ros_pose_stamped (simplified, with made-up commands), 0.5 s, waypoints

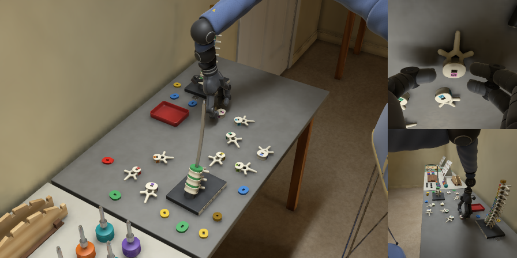R 659 -476 32, -24 -1 -97, -30 -95 8, 49, tips 0 -36 160, 15 35 161, -15 35 161. Base. Camera 597 1093 1183, 8 -78 -62, -99 -11 0
pose: {position: {x: 0.6589, y: -0.4760, z: 0.0320}, orientation: {x: 0.980, y: -0.157, z: -0.118, w: 0.024}}
gripper: {position: 0.0490}
thumb: {thumb_x: 0.0000, thumb_y: -0.0364, thumb_z: 0.1600}
index: {index_x: 0.0152, index_y: 0.0352, index_z: 0.1612}
middle: {middle_x: -0.0152, middle_y: 0.0349, middle_z: 0.1610}
base: {forward: 0.0000, left: 0.0000, turn_left: 0.000}

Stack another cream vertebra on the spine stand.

pose: {position: {x: 0.6516, y: -0.4769, z: 0.0054}, orientation: {x: 0.978, y: -0.174, z: -0.115, w: 0.020}}
thumb: {thumb_x: 0.0000, thumb_y: -0.0351, thumb_z: 0.1592}
index: {index_x: 0.0152, index_y: 0.0334, index_z: 0.1603}
middle: {middle_x: -0.0152, middle_y: 0.0347, middle_z: 0.1606}
base: {forward: -0.0008, left: -0.0001, turn_left: 0.001}
